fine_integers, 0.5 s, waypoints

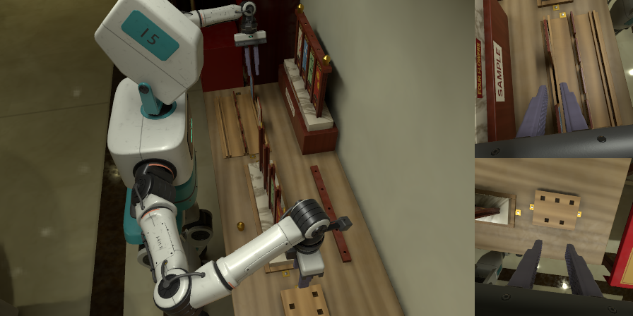R 402 -449 1096, 0 0 -100, 6 -100 0, 40. L 391 527 972, 2 -44 -90, -100 -6 0, 22. Base. Camera 261 -856 2029, 1 65 -76, 99 -9 -6
40188,-44939,109608,-31359,-963,-6,3967,39063,52720,97196,20294,-19078,4715,2194,0,0,0

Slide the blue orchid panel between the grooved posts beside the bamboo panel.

40199,-44943,109564,-31344,-961,20,3967,38990,57314,95823,20367,-19154,4652,2494,-8,0,-1
